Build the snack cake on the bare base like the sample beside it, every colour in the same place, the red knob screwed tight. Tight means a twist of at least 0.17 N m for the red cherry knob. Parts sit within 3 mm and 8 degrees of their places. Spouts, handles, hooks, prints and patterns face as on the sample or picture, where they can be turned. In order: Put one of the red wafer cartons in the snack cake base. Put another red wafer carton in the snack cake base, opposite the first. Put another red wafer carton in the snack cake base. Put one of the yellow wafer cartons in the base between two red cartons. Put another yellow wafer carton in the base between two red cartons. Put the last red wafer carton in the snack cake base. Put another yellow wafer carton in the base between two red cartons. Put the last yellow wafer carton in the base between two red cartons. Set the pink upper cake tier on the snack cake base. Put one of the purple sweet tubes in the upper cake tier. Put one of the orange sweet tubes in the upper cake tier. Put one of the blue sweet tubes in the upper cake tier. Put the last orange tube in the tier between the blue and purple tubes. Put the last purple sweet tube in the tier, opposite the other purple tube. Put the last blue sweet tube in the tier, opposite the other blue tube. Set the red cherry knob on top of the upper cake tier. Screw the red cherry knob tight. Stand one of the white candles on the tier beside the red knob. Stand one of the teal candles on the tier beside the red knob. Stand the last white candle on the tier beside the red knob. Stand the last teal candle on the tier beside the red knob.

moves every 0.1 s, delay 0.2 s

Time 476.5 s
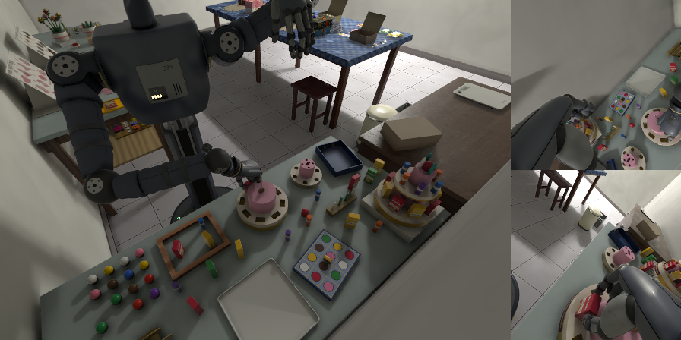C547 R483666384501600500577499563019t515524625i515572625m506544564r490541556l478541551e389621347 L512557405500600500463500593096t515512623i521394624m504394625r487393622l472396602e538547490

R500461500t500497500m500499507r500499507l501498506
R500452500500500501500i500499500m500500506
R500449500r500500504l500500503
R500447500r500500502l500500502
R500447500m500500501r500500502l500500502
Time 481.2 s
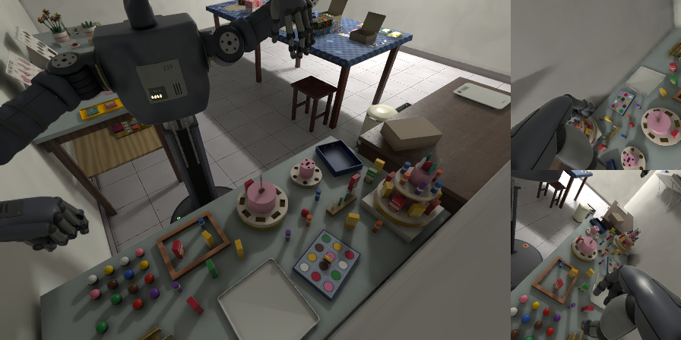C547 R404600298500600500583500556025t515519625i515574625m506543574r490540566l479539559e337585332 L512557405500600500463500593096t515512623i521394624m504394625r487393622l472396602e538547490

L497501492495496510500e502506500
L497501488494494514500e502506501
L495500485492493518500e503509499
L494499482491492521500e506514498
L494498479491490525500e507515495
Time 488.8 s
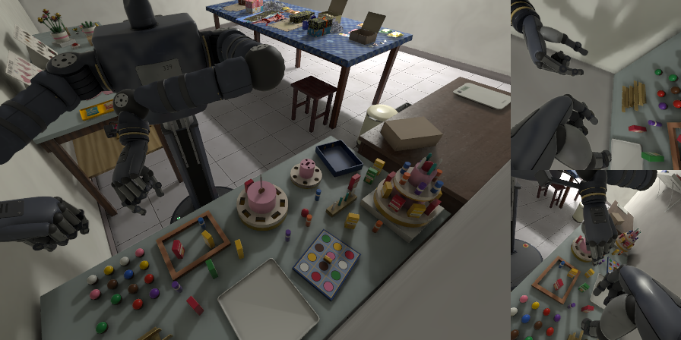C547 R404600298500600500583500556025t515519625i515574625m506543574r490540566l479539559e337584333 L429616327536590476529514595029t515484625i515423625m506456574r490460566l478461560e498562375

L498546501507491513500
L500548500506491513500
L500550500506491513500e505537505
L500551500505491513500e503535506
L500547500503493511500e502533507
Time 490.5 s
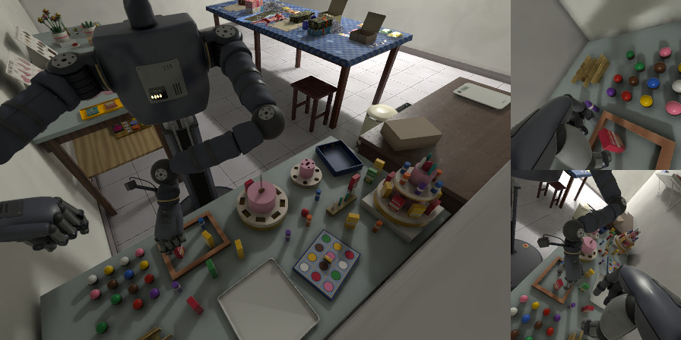C547 R404600298500600500583500556025t515519625i515574625m506543574r490540566l479539559e337584333 L427666327500600500499500600029t515484625i515423625m506456574r490460566l478461560e501598380

L500512501t500494500i500505500
L500509500t500494500
L500505500t500495500i500504500
L500503500t500496500i500504500
L500502500t500496500i500504500
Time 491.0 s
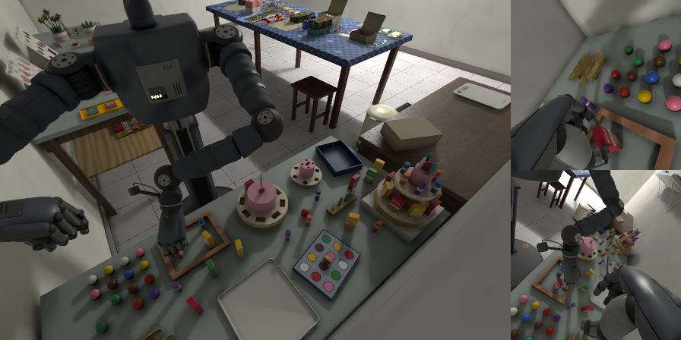C547 R404600298500600500583500556025t515519625i515574625m506543574r490540566l479539559e337584333 L427671327500600500499500600022t515479625i515427625m506456574r490460566l478461560e500601380

Lt500496500i500504500
Lt500499500i500501500
Lt500495499i500505499m500500499r500500499l501500499
Lt500490497i501510497m500500497r500500497l501500497
Lt501487497i502513497
Lm500500497r500500497
L500494500i501512497m500500497r500500497l501500498e501494498
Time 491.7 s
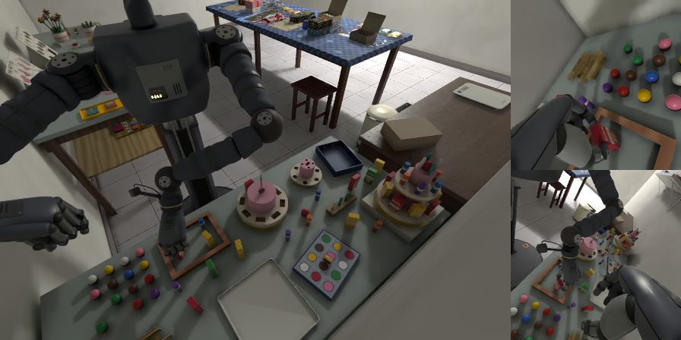C547 R404600298500600500583500556025t515519625i515574625m506543574r490540566l479539559e337584333 L427672327500600500499500600015t515474624i515431625m506456572r490460564l479461558e500602381

L500488500t501488497m500500497l501500498e503491498
L504477498500502501500m500500497r500500497l500500498e508484498
L509466494500505501500m500500497r500500497l500500498
L520464487500507501500
L531468481499508501500m500500497r500499497l500499498
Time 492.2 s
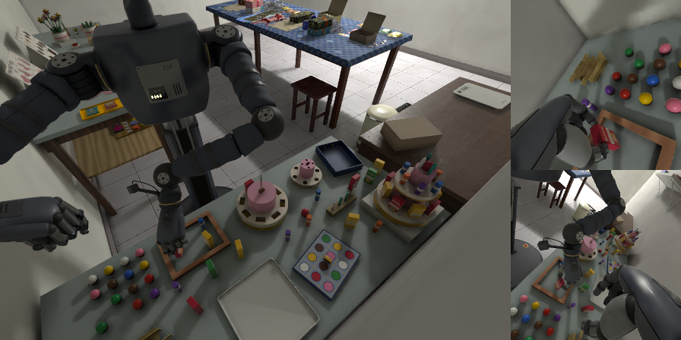C547 R404600298500600500583500556025t515519625i515574625m506543574r490540566l479539559e337584333 L428664326499600500501500600015t515473624i515432625m506456568r490460560l479460555e503595380

L539475478499510502500
L544482477500511503500m500500497l500499498e530479516
L547489479500511502500
L549493482499511502500m500499498r499499499l500499499
L551497487499512503500
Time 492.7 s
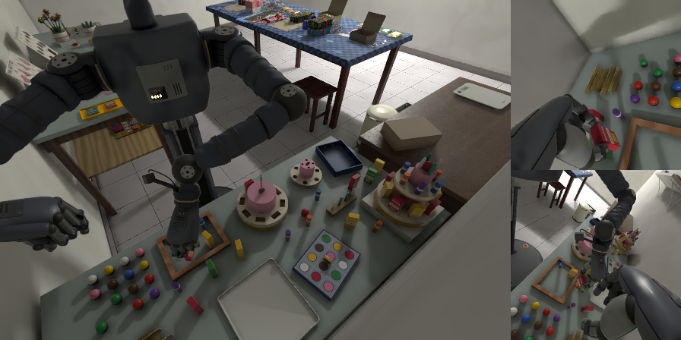C547 R404600298500600500583500556025t515519625i515574625m506543574r490540566l479539559e337584333 L447650315496600500519501598015t515473624i515432625m506456564r490459557l478459552e519583387

L552499493499513503500
L552500501499513502500r500498499
L552500510500513502500
L548500520500513502500
L543500528500513503500e522506533
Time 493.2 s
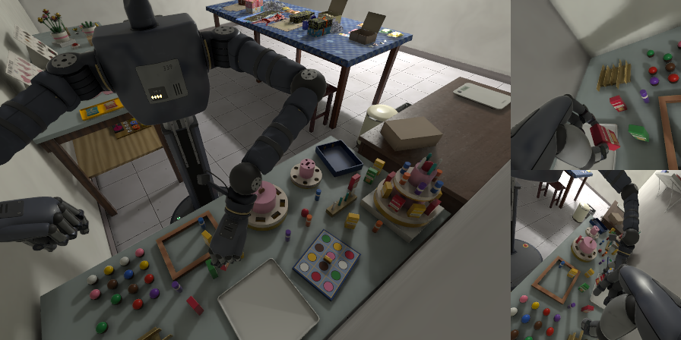C547 R404600298500600500583500556025t515519625i515574625m506543574r490540566l479539559e337584333 L475649310491600500541504591015t515473624i515432625m506455562r490458556l478458551e532583399

L537501536500513503500
L533501541500512502500
L528502545501512502500
L523503547501512502500
L519506548501511502500
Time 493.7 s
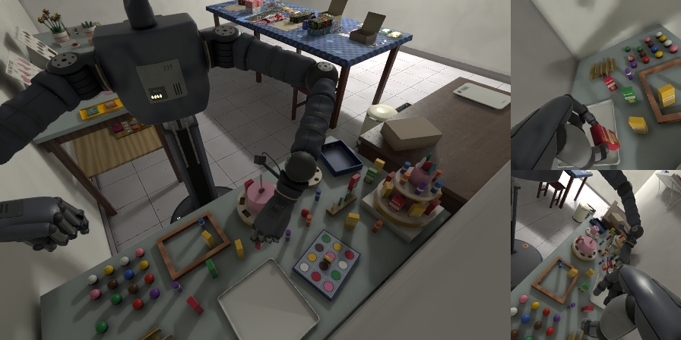C547 R404600298500600500583500556025t515519625i515574625m506543574r490540566l479539559e337584333 L497649328487599502561506579015t515473624i515432625m506455562r490457556l478458551e545587420

L516508548501510502500
L512513541501508501500e506500530
L508518531501506501500e503501520
L504518517
L501516506501501500500
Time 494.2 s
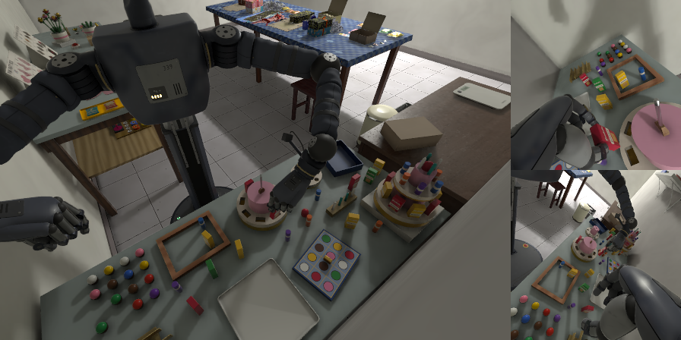C547 R404599298500600500583500556025t515519625i515574625m506543574r490540566l479539559e337584333 L507653351485599505573508568015t515473624i515432625m506455562r490457556l478458551e549588437

L500509500
hold
L500500500
hold
hold
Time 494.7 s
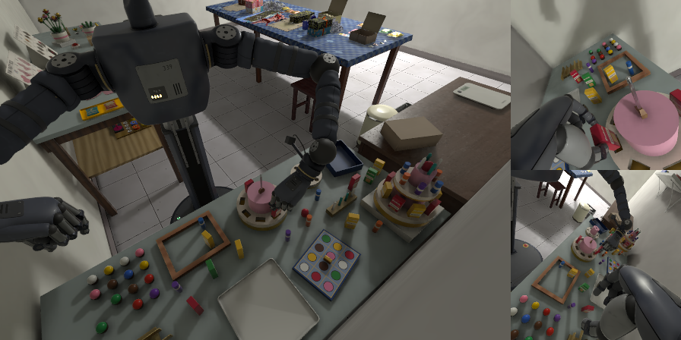C547 R404600298500600500583500556025t515519625i515574625m506543574r490540566l479539559e337584333 L508660355485599507575507565015t515473624i515432625m506455562r490457556l478458551e549590439

L500502500500502500500
L499504500500503501500
L499505500500502501500
L500504501
L501502501500500499500
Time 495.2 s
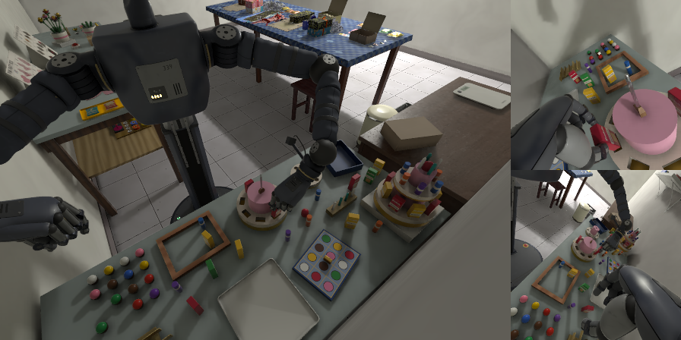C547 R404600298500600500583500556025t515519625i515574625m506543574r490540566l479539559e337584333 L508661355484598507577508564015t515473624i515432625m506455562r490457556l478458551e549591438

L502501500499500498500
L499501501498500496500
L495502503497500493500
L493504503496500490500
L493505503496500490500
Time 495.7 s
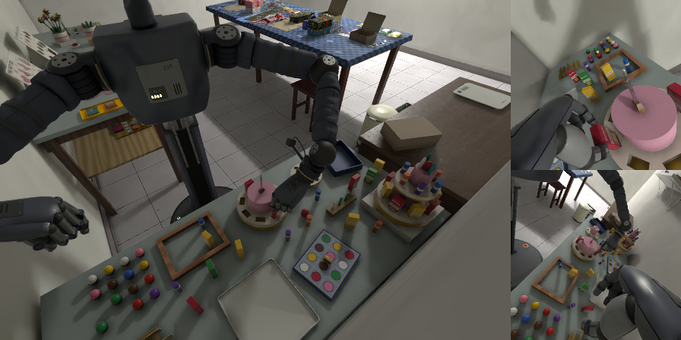C547 R404600298500600500583500556025t515519625i515574625m506543574r490540566l479539559e337584333 L508662355489599505577506563015t515473624i515432625m506455562r490457556l478458551e549590439

L496503502497500494500
L498501501
Lt500488497
hold
L500500500
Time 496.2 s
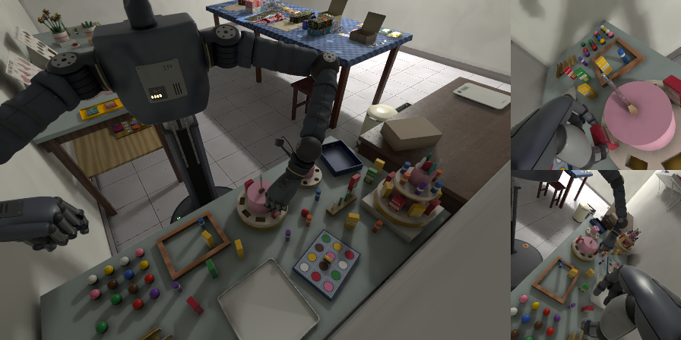C547 R404600298500600500583500556025t515519625i515574625m506543574r490540566l479539559e337584333 L506664356500600500578500563015t515473624i515432625m506455562r490457556l478458551e550589440

L499502500
L499504500
L500505500
L500505500t500490498i502510498
L500504501t500496499i501504499
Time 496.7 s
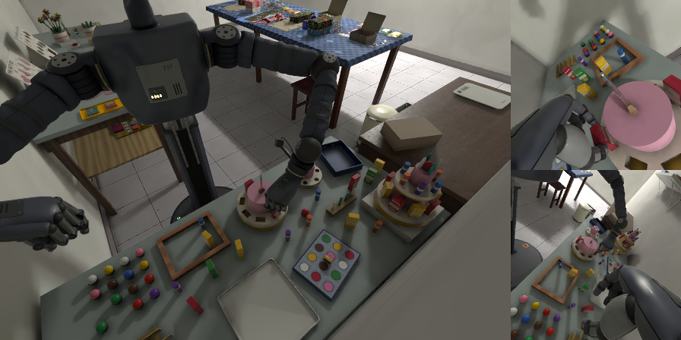C547 R404600298500600500583500556025t515519625i515574625m506543574r490540566l479539559e337584333 L506665356500600500578500563015t515473624i515432625m506455562r490457556l478458551e549589440

L500502501t500501500i500499500
Lt500502500i499498500
Lt500503500i499497500
L500495500t500504500i500497500
L501488500i500497500
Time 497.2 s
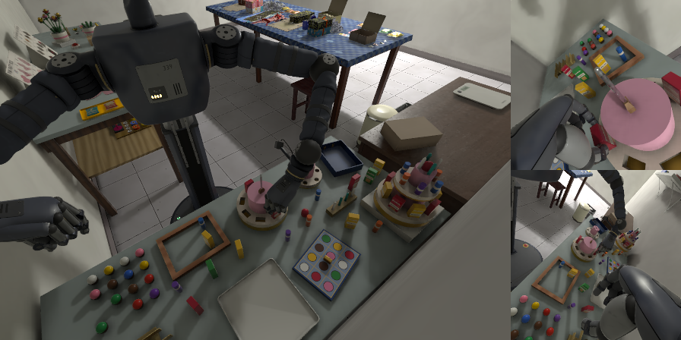C547 R404600298500600500583500556025t515519625i515574625m506543574r490540566l479539559e337584333 L506666356500600500578500563018t514476624i515429625m506455562r490457556l478458551e549590440

L506481499t500504500m500501505r500501502l500501503
L512477498m500502507r500502506e503487504
L526480497500501499500t500504500i500497500m500502508r500501504l501503504e502490504
L542485497t501503500m500500506r500501503l501501504e501496505
L551491500499501500500m500499505r500502504l500500503e501497507
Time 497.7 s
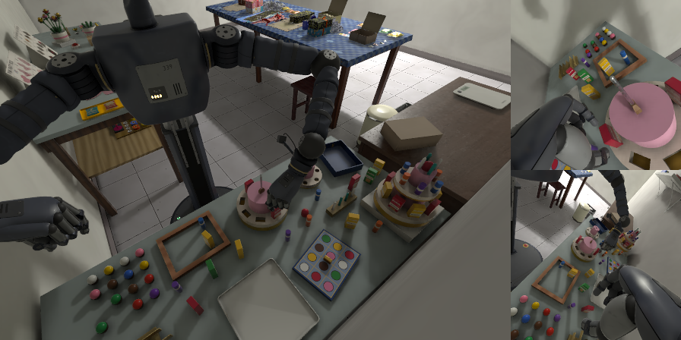C547 R404600298500600500583500556025t515519625i515574625m506543574r490540566l479539559e337584333 L510658356500600499578500563024t514480624i515426625m506457568r490459560l478459554e550586442

L554494502499501499500l500500503
L554496507499501499500t500501500r500501503
L551498511499501499500r500500502
L544499514499501498500l501500501
L537500515r500499501
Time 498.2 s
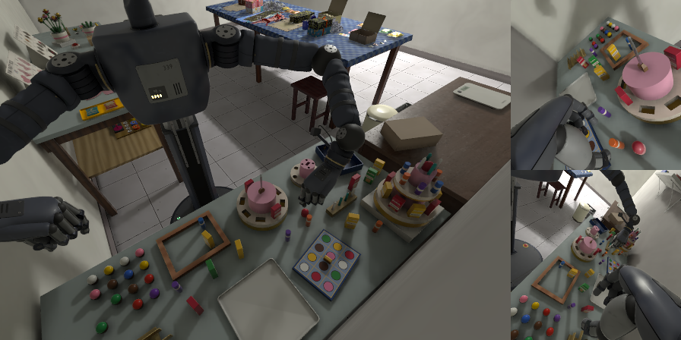C547 R404600298500600500583500556025t515519625i515574625m506543574r490540566l479539559e337584333 L539654356501600498579500561028t515483624i515423625m506456574r490461564l478461558e551585445

L534500518499501499500r500499501
L535501521e501496507
L537502528499501499500
L539503534
L537506539499501499500
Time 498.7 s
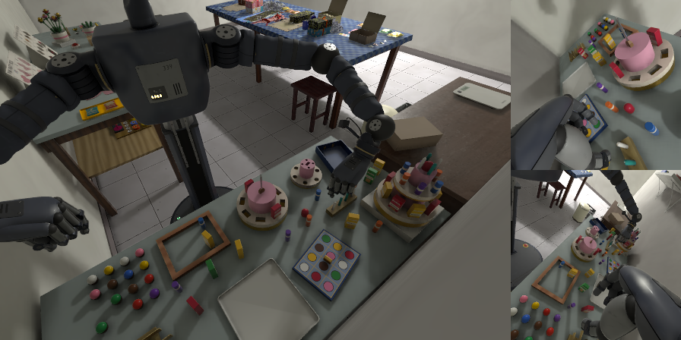C547 R404600298500600500583500556025t515519625i515574625m506543574r490540566l479539559e337584333 L560654366503600496580500560029t515483624i515423625m506456574r490460566l479461559e551584450

L534509541499501499500
L529513539499501499500
L522518535
L513519523500500499500
L506516510
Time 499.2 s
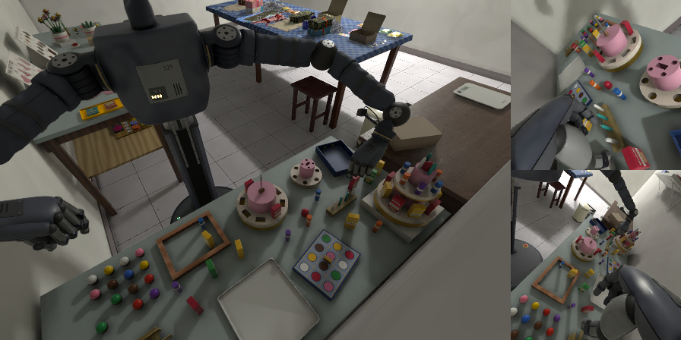C547 R404599298500600500583500556025t515519625i515574625m506543574r490540566l479539559e337584333 L579659387504600493581501558029t515483624i515423625m506456574r490460566l479461559e551586457

L501510502
hold
L500500500
hold
hold
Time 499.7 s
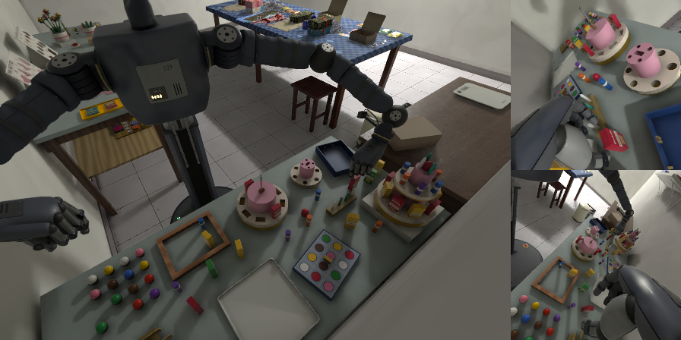C547 R404600298500600500583500556025t515519625i515574625m506543574r490540566l479539559e337584333 L582665391505600493581500558029t515483624i515423625m506456574r490460566l479461559e551588456

L499502500500501500500
L499505500500503500500
L500509501
L500512501t500497500i500502500
L500512500t500495500i500505500
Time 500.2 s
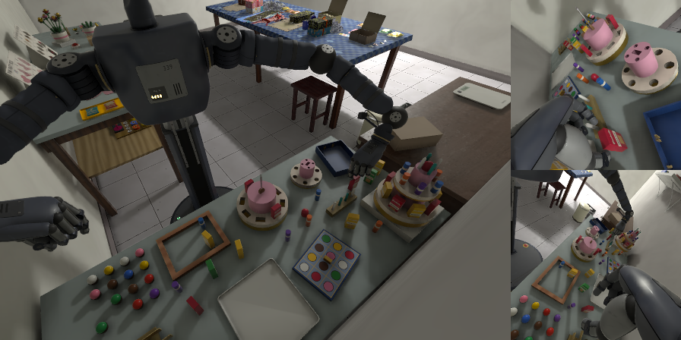C547 R404600298500600500583500556025t515519625i515574625m506543574r490540566l479539559e337584333 L582667391505600493583500556029t515483624i515423625m506456574r490460566l479461559e550589455

L500510500t500495500
L500506500t500496500i500505500e500499496
L500503500t500496500i500505500
Lt500496500i500505500
Lt500496500i500505500
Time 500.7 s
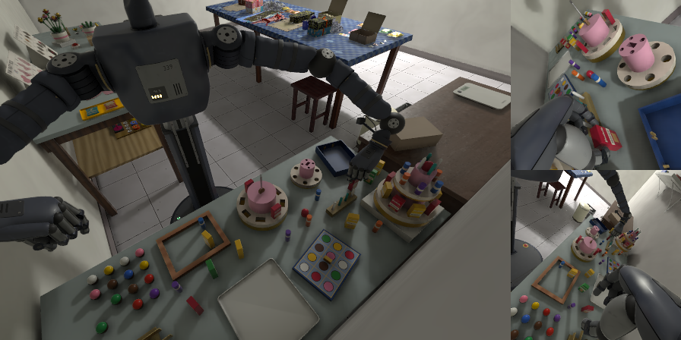C547 R404600298500600500583500556025t515519625i515574625m506543574r490540566l479539559e337584333 L582672391505600493583500556020t515478624i515429625m506456574r490460566l479461559e550590452

Lt500499500i500501500
Lt500495499i501506499m500500499r500500499l500500499
Lt501490497i502510497m500500497r500500497l500500497
Lt501488497i502513497
Lm500500497r500500497
L500494500t501487497i501512497m500500497r500500497l501499498
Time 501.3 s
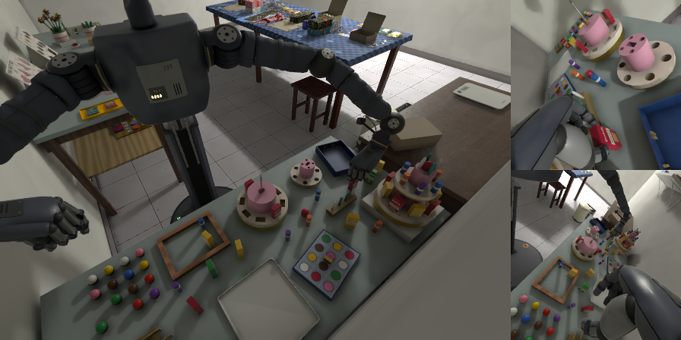C547 R404600298500600500583500556025t515519625i515574625m506543574r490540566l479539559e337584333 L582672391505600493583500556016t515475624i516433625m506456572r490460564l479461558e550590452

L499487500m500500497l501499498
L498475498500503500500m500500497r500500497l501499498
L496463496501507500500m500500497r500500497l500500498
L490457489501511500500
L483456482501513500500m500500497r500499497l500500498
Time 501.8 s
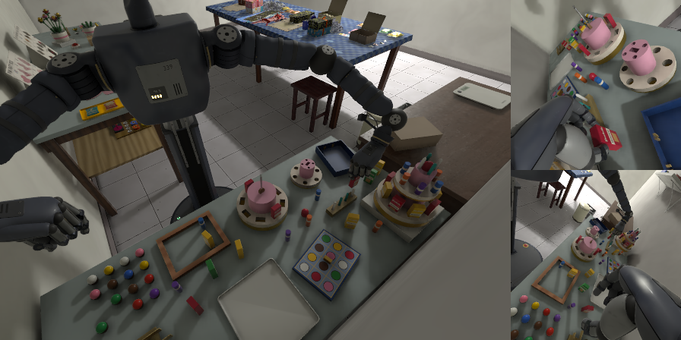C547 R404600298500600500583500556025t515519625i515574625m506543574r490540566l479539559e337584333 L581664390505600493584500554015t515475624i515433625m507456567r490460560l479460554e551586455

L476460476502514500500
L470466471503515500500
L465474469503517500500m500499498r499499499l500499499e501494477
L461480469502518500500e500494476
L459485471502518500500e499496475
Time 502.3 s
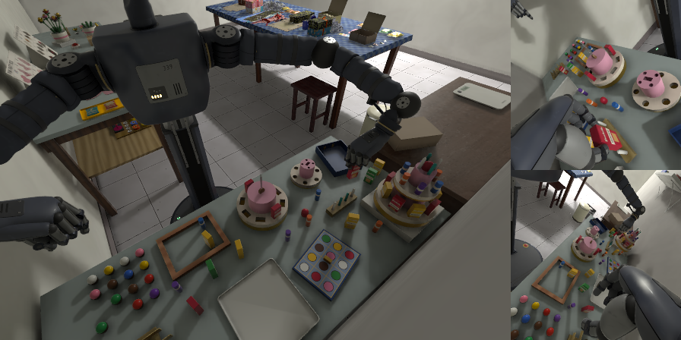C547 R404599298500600500583500556025t515519625i515574625m506543574r490540566l479539559e337584333 L569642379504600495596498529015t515475624i515433625m507456564r490459557l479460552e552581449

L457489473502518500500r500498499l500499499
L457493475502517500500
L458496478502517500500
L462498483502515500500
L467499487501513500500
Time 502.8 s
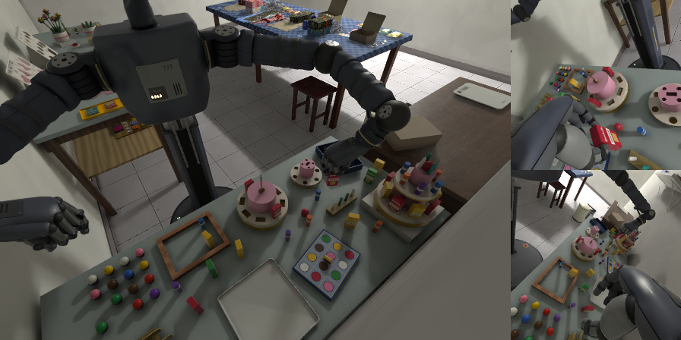C547 R404600298500600500583500556025t515519625i515574625m506543574r490540566l479539559e337584333 L545636365504600498600496495016t515475624i515433625m507455563r490457556l478458551e550581434

L469499489501512500500e495499482
Re501502500 L468500490501512499500e495497481
L461502491501514499500e494499479
L454503491501516499500
L450504492501517498500
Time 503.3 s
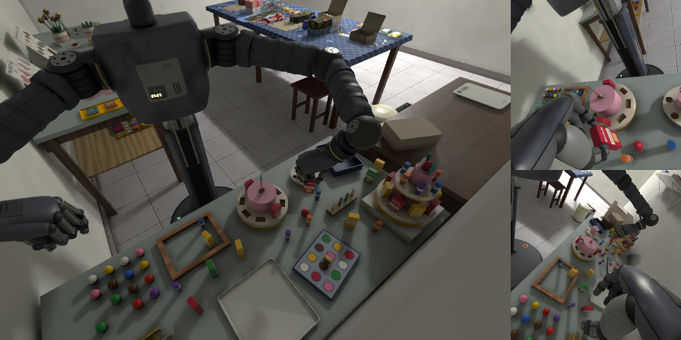C547 R404600298500600500583500556025t515519625i515574625m506543574r490540566l479539559e337585333 L526635358505600500595495469016t515475624i515433625m507455563r490457556l478458551e546581423

L448507494502517498500
L447510497502517499500e486505473
L448513500501517499500e485506474
L451519503500515499500e484509475
L454525505501514499500
